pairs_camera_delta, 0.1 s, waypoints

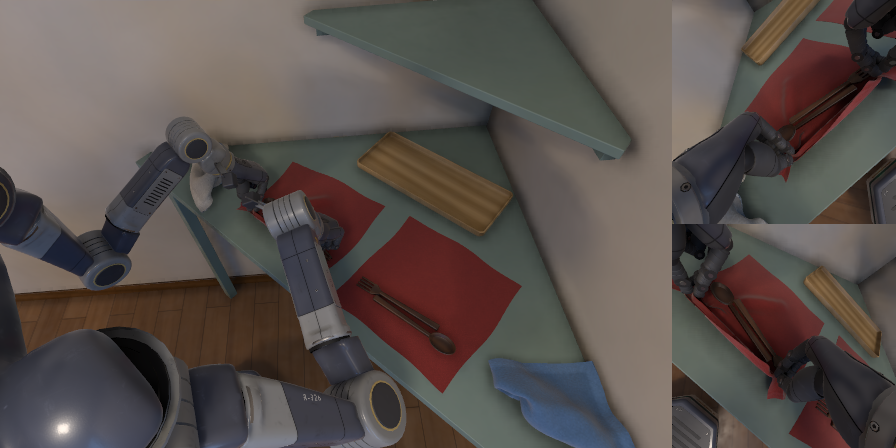R -50 62 872, -10 71 70, 49 -58 65, 0, tips 15 48 121, 22 53 124, 6 51 123, -10 43 56, -22 42 51. L -192 -43 956, -9 70 70, -80 37 -48, 0, tips 14 -40 125, 23 -51 126, 3 -50 125, -10 -43 56, -22 -42 51. Base. Camera 776, -5 -59 -81

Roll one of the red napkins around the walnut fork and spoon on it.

R: position x=+7 y=-7 z=+3 rotation rx=-3.6 ry=-2.3 rz=+1.9 grip=+1 thumb thumb_x=+3 thumb_y=+16 thumb_z=-9 index index_x=-1 index_y=-10 index_z=-5 middle middle_x=+0 middle_y=-7 middle_z=-5 ring ring_x=+0 ring_y=+0 ring_z=+0 little little_x=+1 little_y=-1 little_z=+1 | L: position x=+8 y=-9 z=+2 rotation rx=-3.6 ry=-2.4 rz=+1.9 thumb thumb_x=+5 thumb_y=-31 thumb_z=-14 index index_x=-4 index_y=+16 index_z=-7 middle middle_x=+2 middle_y=+13 middle_z=-7 ring ring_x=+0 ring_y=+0 ring_z=+0 little little_x=+1 little_y=+0 little_z=+0 | base forward=+0 left=+0 turn_left=+0.0
